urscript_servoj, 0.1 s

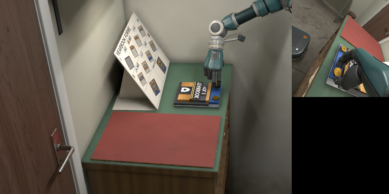R joints 59 92 -85 91 132 -62 -98, 365 -435 45, 0 -1 -100, 22 97 -1, 29, tips 15 25 124, 24 68 125, 7 69 125, -9 40 63, -22 40 56. Torso joints 735. Base. Camera 475 1349 1096, 9 -85 -52, -99 -6 -9
servoj([1.0309, 1.6080, -1.4824, 1.5826, 2.3004, -1.0908, -1.7065])
rq_move(179)
set_thumb([0.015, 0.025, 0.124])
set_index([0.024, 0.068, 0.125])
set_middle([0.007, 0.069, 0.125])
set_ring([-0.009, 0.040, 0.063])
set_little([-0.022, 0.040, 0.056])
set_torso([0.735])
set_base([0.000, 0.000, 0.0000])

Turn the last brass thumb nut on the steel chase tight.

servoj([1.0511, 1.4751, -1.4336, 1.4578, 2.1871, -1.4096, -2.0097])
rq_move(178)
set_thumb([0.014, 0.024, 0.124])
set_ring([-0.010, 0.040, 0.064])
set_little([-0.022, 0.040, 0.058])
set_base([0.000, 0.000, 0.0005])
